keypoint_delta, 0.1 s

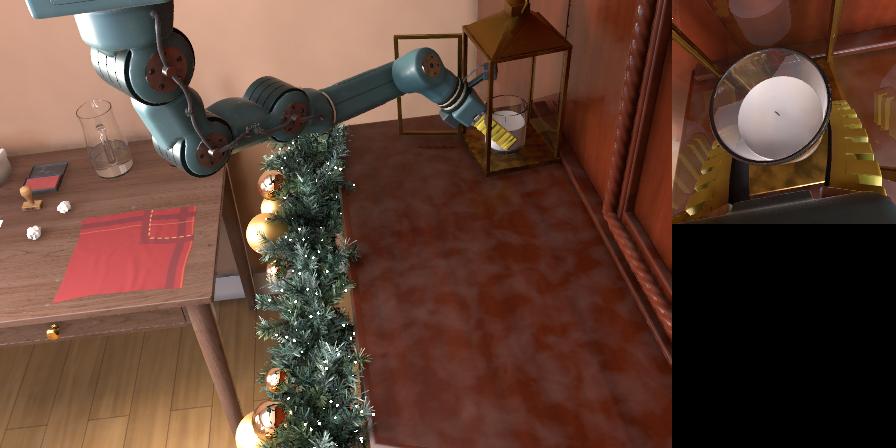R 245 807 1216, 69 71 13, 19 0 -98, 74. Base. Camera 855, -7 64 77, 99 10 0

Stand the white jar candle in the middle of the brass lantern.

R500502500497500515503500485 B500500500
